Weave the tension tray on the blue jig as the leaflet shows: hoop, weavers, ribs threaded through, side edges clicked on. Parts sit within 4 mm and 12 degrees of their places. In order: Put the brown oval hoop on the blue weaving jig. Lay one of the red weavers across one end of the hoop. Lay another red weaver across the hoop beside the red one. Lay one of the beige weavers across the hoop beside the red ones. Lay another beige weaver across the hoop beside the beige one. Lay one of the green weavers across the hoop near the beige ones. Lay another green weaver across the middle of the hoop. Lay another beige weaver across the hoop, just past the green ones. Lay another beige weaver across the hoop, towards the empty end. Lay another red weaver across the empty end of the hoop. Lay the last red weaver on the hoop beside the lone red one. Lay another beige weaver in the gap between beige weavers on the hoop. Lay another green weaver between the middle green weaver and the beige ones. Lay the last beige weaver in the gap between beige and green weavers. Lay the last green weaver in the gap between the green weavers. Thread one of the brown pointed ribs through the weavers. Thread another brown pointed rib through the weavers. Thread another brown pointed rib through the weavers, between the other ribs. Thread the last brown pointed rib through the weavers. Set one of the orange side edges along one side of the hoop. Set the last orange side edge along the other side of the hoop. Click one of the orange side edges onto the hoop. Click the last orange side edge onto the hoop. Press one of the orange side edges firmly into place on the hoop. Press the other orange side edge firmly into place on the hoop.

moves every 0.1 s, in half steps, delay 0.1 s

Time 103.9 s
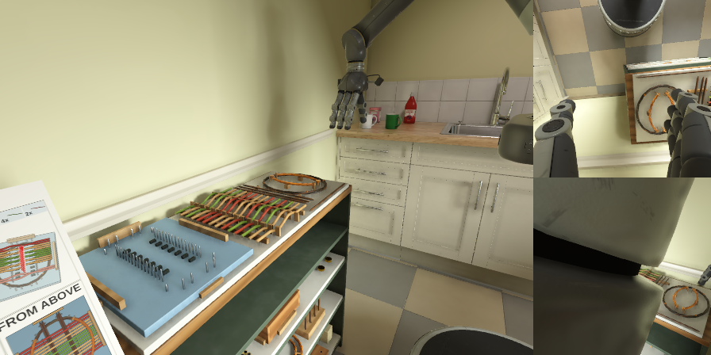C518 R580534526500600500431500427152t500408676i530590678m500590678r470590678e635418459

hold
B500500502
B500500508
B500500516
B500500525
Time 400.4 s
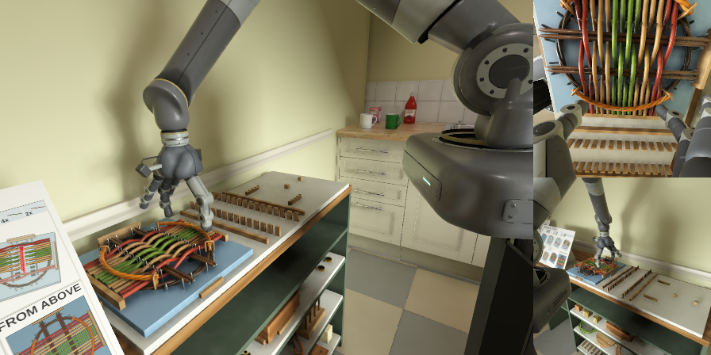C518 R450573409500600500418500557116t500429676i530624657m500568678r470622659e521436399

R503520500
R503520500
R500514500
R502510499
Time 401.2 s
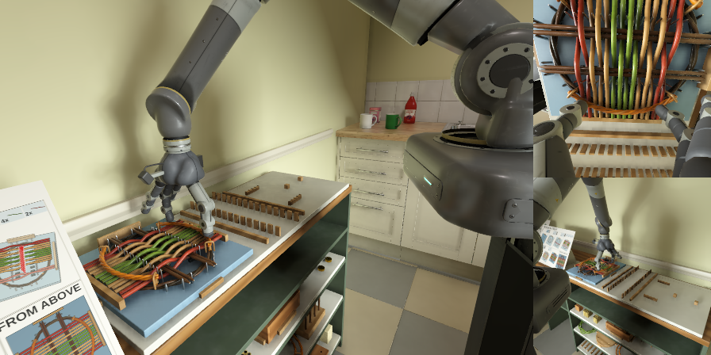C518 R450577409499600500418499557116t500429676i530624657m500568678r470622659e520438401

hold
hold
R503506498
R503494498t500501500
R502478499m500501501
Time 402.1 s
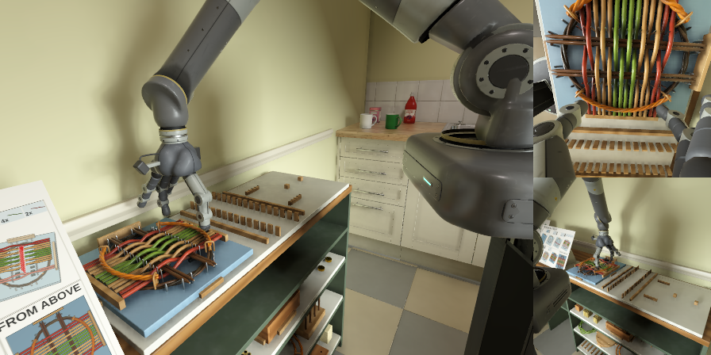C518 R448570406499600498418500557117t500429676i530624657m500569678r470622659e522436400

R459498443490500507500
R455500437490500510500
R453500435490500510500
R451500432489500508500
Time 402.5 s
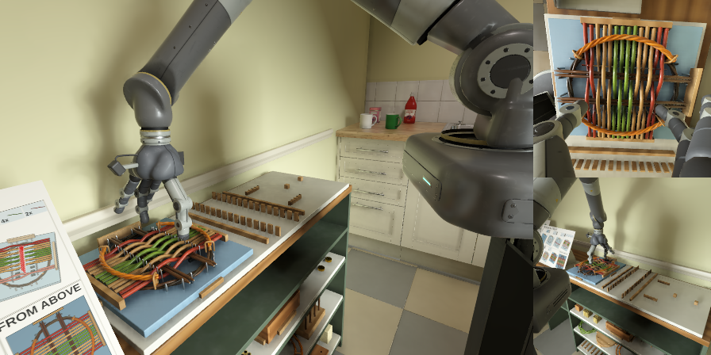C518 R439570394494599491418500557116t500429676i530624657m500569678r470622659e520438398

R455502434489500508500
R456500438490500510500
R462500446491500509500e488518501
R471500459492500506500
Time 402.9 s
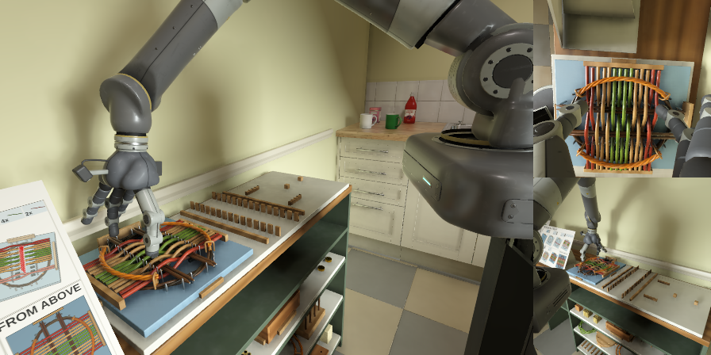C518 R429570379488598484418500557116t500429676i530624657m500569678r470622659e516441396

R481502474493500505500
R491498487
R498498494
hold
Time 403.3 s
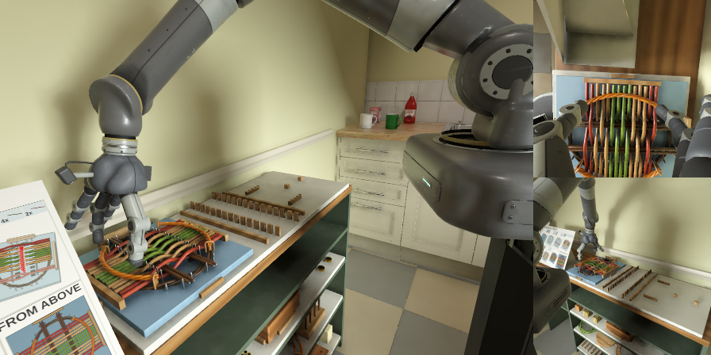C518 R425570374486597480418500557116t500429676i530624657m500569678r470622659e514444396

hold
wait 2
R501512502
R501524502
R500528500
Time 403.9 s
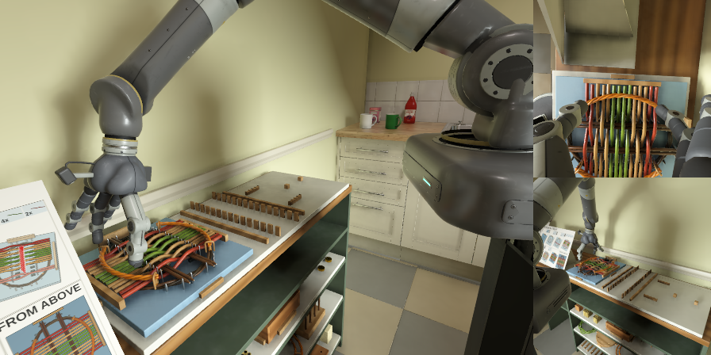C518 R425570374486597480418499557116t500429676i530624657m500569678r470622659e514444396

R499524498
R502516499
R502512499
R502510499499500498500
